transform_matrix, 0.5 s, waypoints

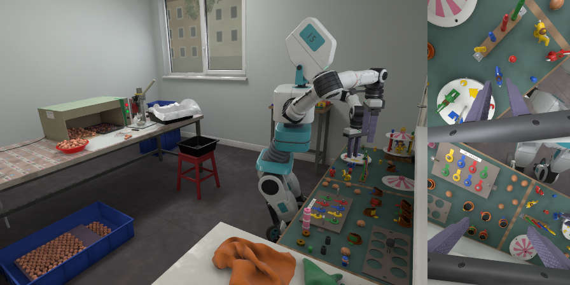R 371 -249 1068, 0 0 -100, 0 100 0, 128. L 373 59 849, 0 0 -100, -80 -60 0, 32. Base. Camera 114 -1532 1448, -33 89 -33, 94 33 -4
right matrix: -1.000 0.001 0.000 0.371 0.001 1.000 0.000 -0.249 0.000 0.000 -1.000 1.068; gripper: 0.128
left matrix: 0.600 -0.800 -0.003 0.373 -0.800 -0.600 0.000 0.059 -0.002 0.002 -1.000 0.849; gripper: 0.032
base: 0.000 0.000 0.000

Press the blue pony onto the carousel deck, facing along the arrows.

left matrix: 0.600 -0.800 -0.003 0.373 -0.800 -0.600 0.000 0.059 -0.002 0.003 -1.000 0.830
